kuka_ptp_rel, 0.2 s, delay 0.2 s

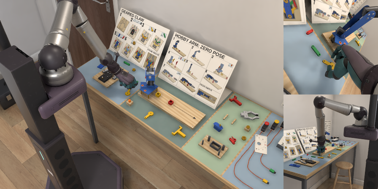R joints -39 79 -29 108 78 -8 18, 456 -32 30, 0 1 -100, 45 -89 -1, 16, tips 17 24 107, 17 67 108, 7 43 74, -10 40 66, -22 39 60. Torso joints 862. Base. Camera -392 -955 1248, 50 48 -72, 67 -74 -3

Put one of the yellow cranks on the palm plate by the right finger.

PTP_REL {A1 -0.02, A2 0.02, A3 -0.04, A4 -0.02, A5 0.08, A6 0.05, A7 -0.07}
GRIP(10.5)
SET_thumb({thumb_x 0.6, thumb_y 2.6, thumb_z -0.2})
SET_index({index_x 1.1, index_y -0.9, index_z -0.2})
SET_ring({ring_x 0.1, ring_y 0.9, ring_z -1.1})
SET_little({little_x 0.8, little_y 0.1, little_z -1.0})
